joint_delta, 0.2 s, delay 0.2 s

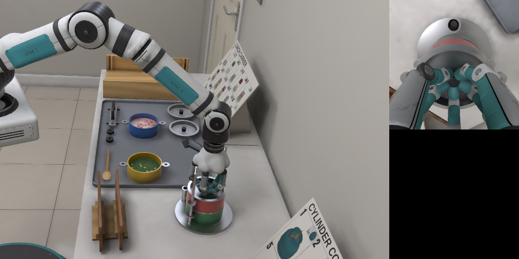R joints 37 53 74 -1 53 -5, 578 -395 102, -1 0 -100, 85 -53 -1, 12, tips 0 -15 145, 14 -5 145, 8 11 145, -8 10 145, -13 -5 145. Torso joints 697. Base. Camera -69 -1286 997, 46 71 -53, 87 -49 9

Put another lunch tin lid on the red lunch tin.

R500494501500505500503t500499500i501500500m500501500r500501500l499500500 B500500500
